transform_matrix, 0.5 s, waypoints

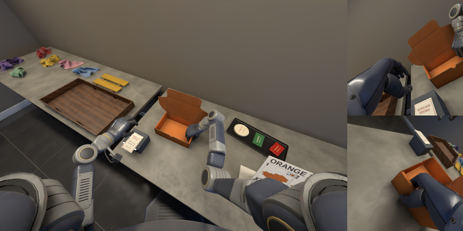R 460 -120 824, -3 -4 -100, -2 100 -4, 3, tips 18 42 123, 20 64 128, 3 56 127, -12 47 112, -29 63 113. L 435 212 1005, 51 -25 -82, -74 37 -57, 30, tips 15 -24 125, 21 -69 126, 3 -69 125, -12 -71 121, -28 -72 109. Base. Head 0 52. Camera 106 2 1526, 62 0 -78, 0 -100 0
right matrix: -0.999 -0.017 -0.035 0.460 -0.016 0.999 -0.040 -0.120 0.035 -0.039 -0.999 0.824; gripper: 0.003; thumb: 0.018 0.042 0.123; index: 0.020 0.064 0.128; middle: 0.003 0.056 0.127; ring: -0.012 0.047 0.112; little: -0.029 0.063 0.113
left matrix: -0.445 -0.736 0.510 0.435 -0.896 0.371 -0.245 0.212 -0.009 -0.566 -0.824 1.005; gripper: 0.030; thumb: 0.015 -0.024 0.125; index: 0.021 -0.069 0.126; middle: 0.003 -0.069 0.125; ring: -0.012 -0.071 0.121; little: -0.028 -0.072 0.109
base: 0.000 0.000 0.000
head: 0.000 0.899

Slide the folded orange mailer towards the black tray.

right matrix: -0.999 -0.023 -0.037 0.462 -0.021 0.999 -0.043 -0.121 0.038 -0.042 -0.998 0.823; gripper: 0.000; thumb: 0.019 0.043 0.123; index: 0.020 0.063 0.128; ring: -0.012 0.047 0.111; little: -0.030 0.064 0.113
left matrix: -0.445 -0.737 0.508 0.436 -0.895 0.372 -0.245 0.211 -0.008 -0.564 -0.826 1.004; thumb: 0.016 -0.024 0.125; index: 0.021 -0.068 0.126; middle: 0.004 -0.069 0.125; ring: -0.012 -0.071 0.122; little: -0.027 -0.072 0.109
head: -0.003 0.899
